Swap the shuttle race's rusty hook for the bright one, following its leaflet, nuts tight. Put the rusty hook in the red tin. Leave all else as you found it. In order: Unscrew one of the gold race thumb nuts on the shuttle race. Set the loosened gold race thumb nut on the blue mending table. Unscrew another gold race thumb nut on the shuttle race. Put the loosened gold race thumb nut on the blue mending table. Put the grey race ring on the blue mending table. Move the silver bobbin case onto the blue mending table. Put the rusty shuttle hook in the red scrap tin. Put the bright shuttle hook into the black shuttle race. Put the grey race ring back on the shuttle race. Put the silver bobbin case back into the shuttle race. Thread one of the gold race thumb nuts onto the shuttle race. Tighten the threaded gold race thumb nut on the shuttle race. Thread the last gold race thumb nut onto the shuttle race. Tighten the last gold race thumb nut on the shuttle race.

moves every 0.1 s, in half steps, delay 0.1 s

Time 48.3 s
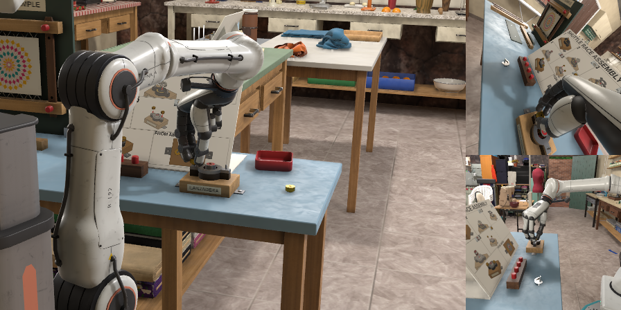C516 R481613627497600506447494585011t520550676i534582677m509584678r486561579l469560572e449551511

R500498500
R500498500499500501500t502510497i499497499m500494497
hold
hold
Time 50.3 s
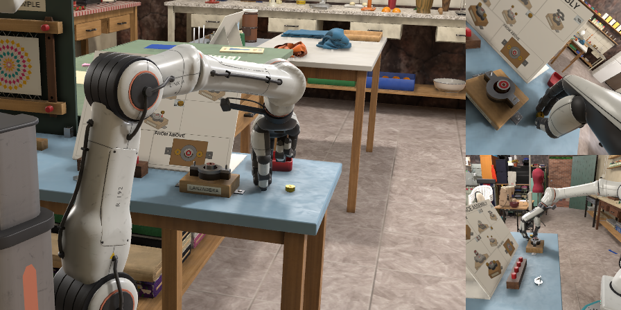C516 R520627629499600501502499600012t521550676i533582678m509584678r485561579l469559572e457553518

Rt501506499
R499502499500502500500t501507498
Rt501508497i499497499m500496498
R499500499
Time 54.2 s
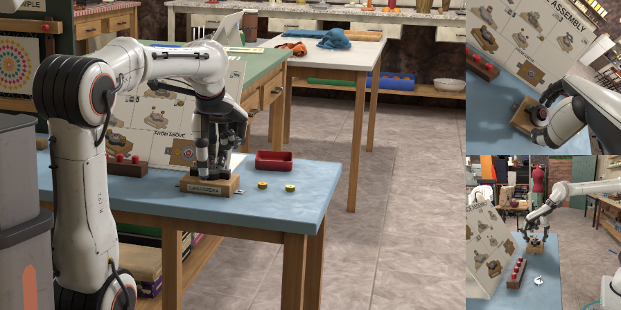C516 R490618625500600499527501596069t521521677i534612678m509612678r486557594l470555584e442551499

Rt500505500i500495500m500495500
Rt500505500m500495500
Rt500505500i500495500m500495500
Rt500504500i500495500m500495500
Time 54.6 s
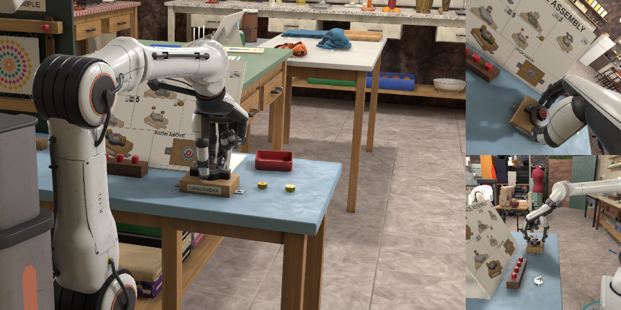C516 R490618625500600499527501596060t521526677i534607678m509607678r486557594l470555584e442551499

Rt500504500m500495500
Rt500504500i500496500m500495500
Rt500504500i500496500m500495500
Rt500505500i500496500m499500500
Rt500502500i500499500m500499500
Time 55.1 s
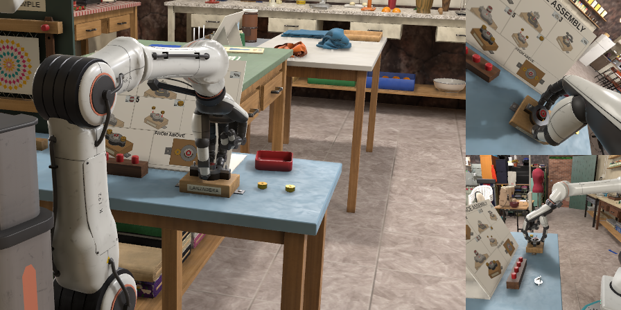C516 R490618625500600499527501596049t521530677i534601678m509601678r486557594l470555584e442551499

Rt501508498i500497499m500496498r500500498l501500498
Rt501513497i499495499m500493498r500500496l501501496
Rt501515497i499493499m500492498r500500496
R500492500i499492499m500491498r500500496l501501496
R501482499r500500496l501501497
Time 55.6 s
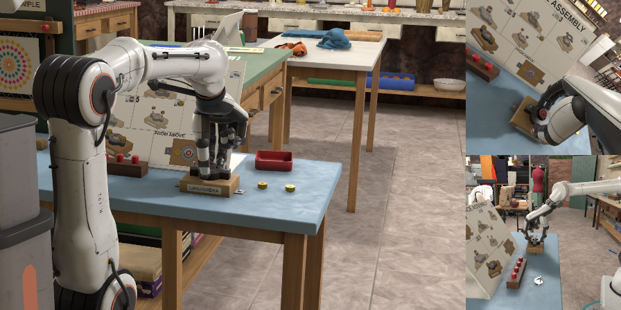C516 R490618625500600499527501596047t521533676i534601678m509600678r486557590l470556581e442551499

R500472497r500500496l501501497
R506464497t501515497r500501496l500501497
R533460500
R565464503r500501496l500501497
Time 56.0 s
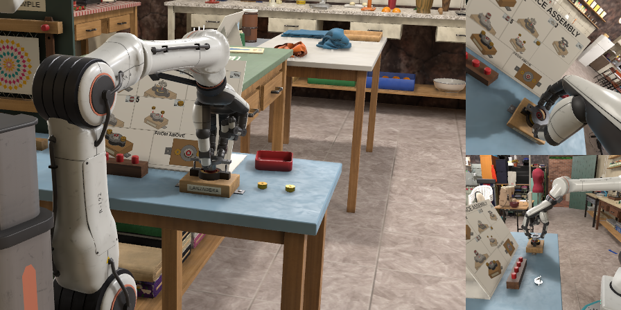C516 R491611625500600500527500596047t521532677i534600678m509600678r486558585l470558577e442551499

R586478502
R592494503r499501496l500501497
R593506501
R591516501
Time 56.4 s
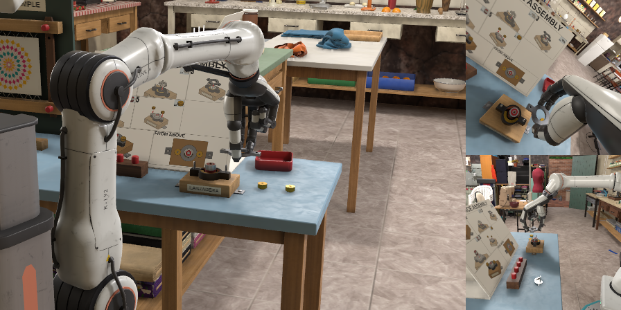C516 R509608626499600499527501596047t521532677i534600678m509600678r486559581l469559573e446551507

R585530501r500502499
R572542502
R547544501
R523538498
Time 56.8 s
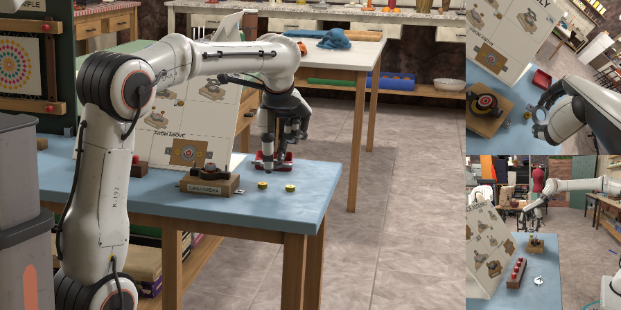C516 R527615626499600499527501596047t521532677i534600678m509600678r486560580l469559573e454552516

R507524499
hold
R499498499501500499500
hold
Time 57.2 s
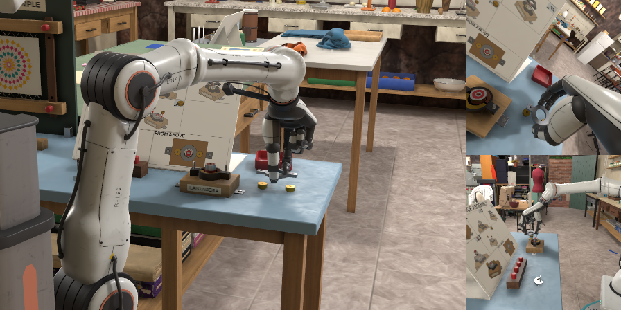C516 R528620627500600499527501596047t521532677i534600678m509600678r486560580l469559573e456552517

hold
R500510497501498499500
R499522496501494499500
R497524497
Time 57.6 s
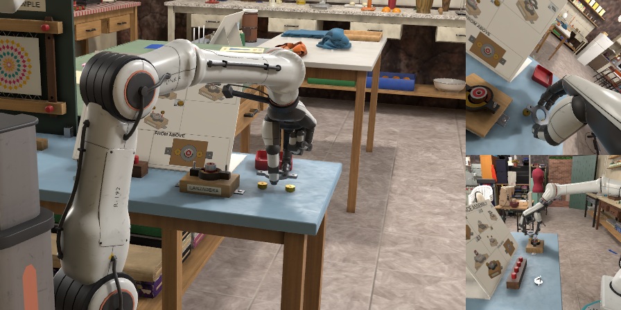C516 R528622626500600500526500597047t521532677i534600678m509600678r486560580l469559573e456552517

R499518499
R499512499
R499506499
hold
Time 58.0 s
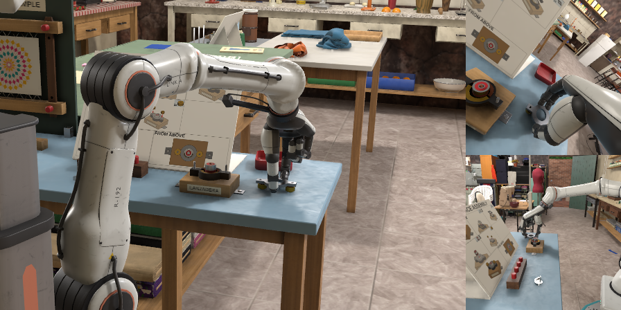C516 R528626626500600500524500597047t521532677i534600678m509600678r486560580l469559573e456552517

hold
R501498499
hold
Rt500511498i499495499m500494498
R499498499t500504500i500498500m500498500
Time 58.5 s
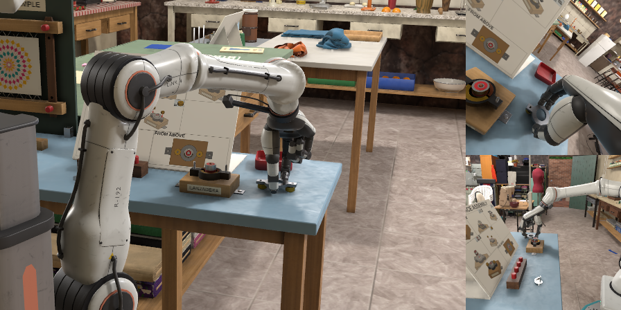C516 R528626626500600500524500597047t521532677i534600678m509600678r486560580l469559573e456552517

R499498499500502500500t500499500i500501500m500501500
Rt500499500
R499494499500502500500t500499500i500502500m500502500
R499484499t500498500i500503500m500502500
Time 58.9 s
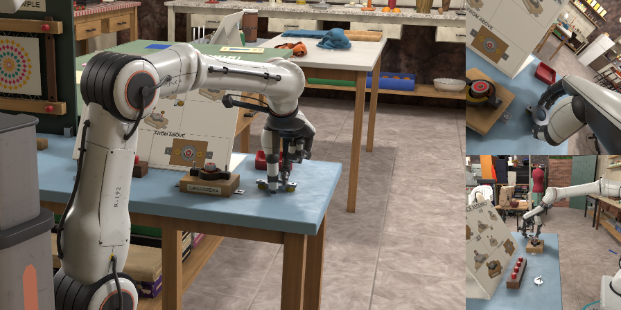C516 R528626626500600500525500597050t521530677i534601678m509601678r486560580l469559573e456552517

R497468497t500496500i500504500m500504500
R486448497i500504500m500504500r500499501l500499501
R469434499t500498500i500502500r500500505l500499502
R445436499500502500500r500498505l501497508
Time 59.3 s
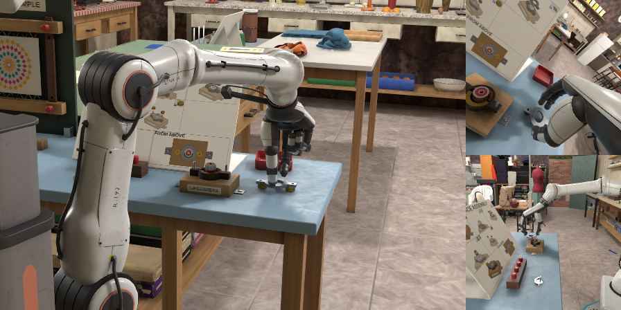C516 R527619626500600500526500597057t521527677i534605678m509605678r486560580l469559573e455552516

R422450498r500498510l500499506
R411464497l500499503
R404476496r500499506l500500502
R407490496r500500503l501500502
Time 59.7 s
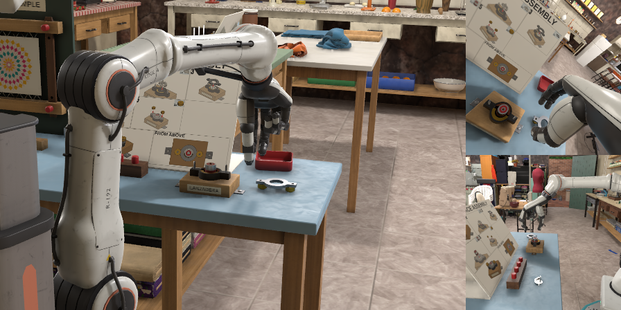C516 R511608626500600501527499596059t521526677i534606678m509606678r486557590l469557579e447551509

R412500496499500501500r500500503
R432510497l501500502
R452514498l500500502
R475512499500500503500l500500502
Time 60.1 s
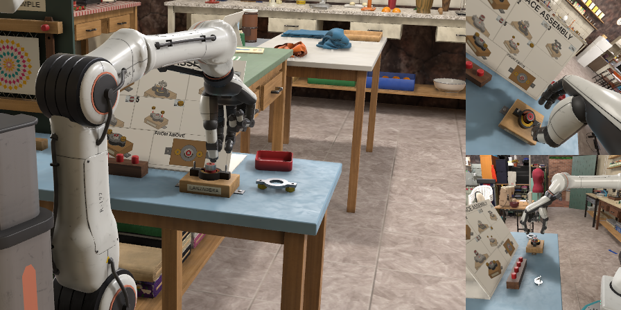C516 R493608625501600500527500596059t521526677i534606678m509606678r486557594l470556582e442551500

Rl500499502
hold
hold
R501510499t500504500i500496500m500496500
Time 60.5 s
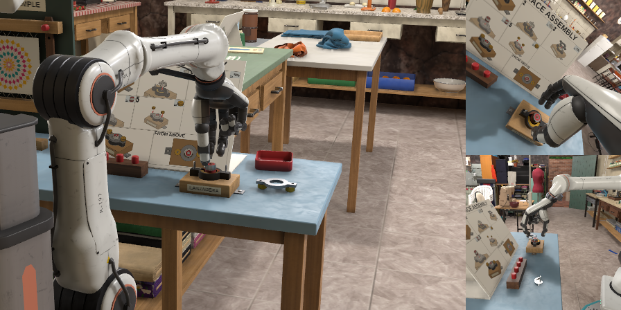C516 R490609625500600500527500596059t521526677i534606678m509606678r486557594l469556584e442551499

R501522499t500509500i500490500m500491500
R501524499t500502500i500498500m500499500
R500518497t500506499i499497499m500497499r500500498l501500499
R500512497t500501500i500496500m500497500r499500500l501500500
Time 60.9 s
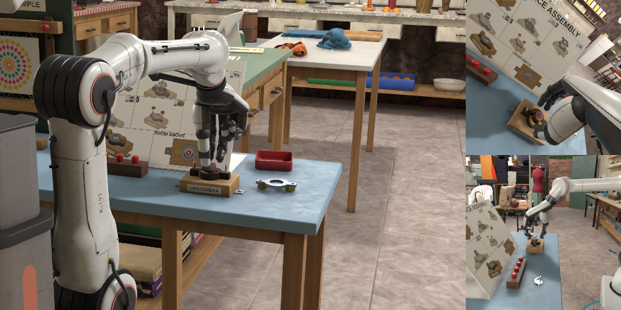C516 R490613626500600500527500596046t521533677i534599678m509600678r486557594l469555584e442551499

R500506500t500504500m500494500
R500502500t500503500i500496500m500495500r500500501l500500501
R499500499500498500500t500501500m500499500
Rt500506499i499496499m500497499r500500498l500500499
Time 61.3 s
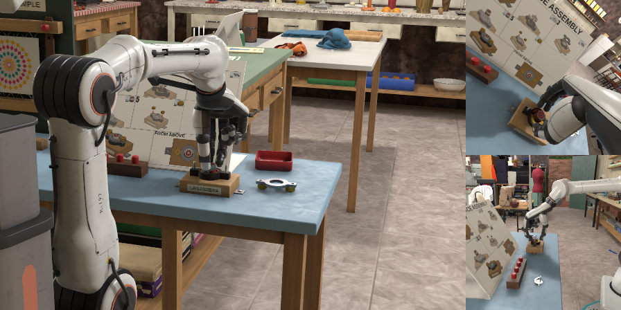C516 R490615626500600500527500596040t521535677i534595678m509596678r486557594l470555584e442551499

R501498499t500501500i500499500m500499500r500500499l501500500
Rt500502500m500498500
R501500499i500500501m500499500r500500501
Rt500504500i500496500m500495500
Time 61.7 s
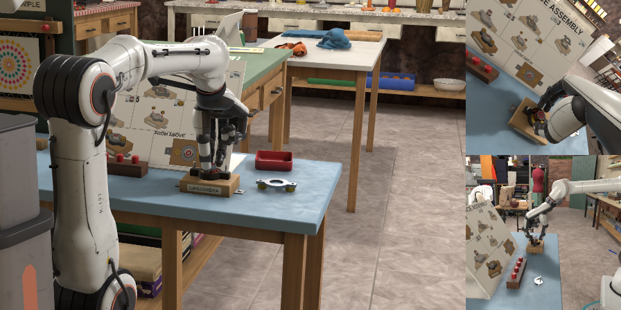C516 R490615625500600500527500596035t521538676i534594678m509594678r486557593l470555584e442551499

Ri500495500m500495500
Rt500504500i500494500m500495500
Rt500504500i500495500m500495500
Ri500495500m500495500
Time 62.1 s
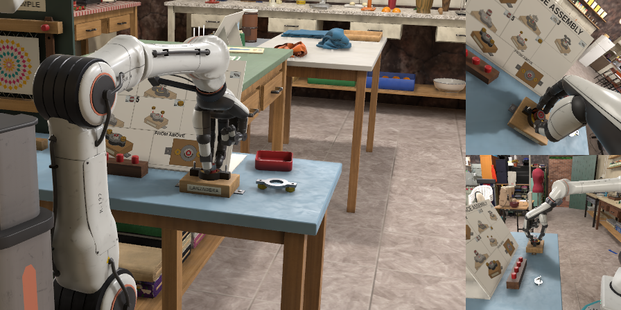C516 R490615625500600500527500596025t522542676i534588678m509589678r486557594l470555585e442551499

Rt500504500i500494500m500495500
Rt500504500i500494500m500495500
Rt500499500i500499500m500495500
Rt500501500i500497499m500499500
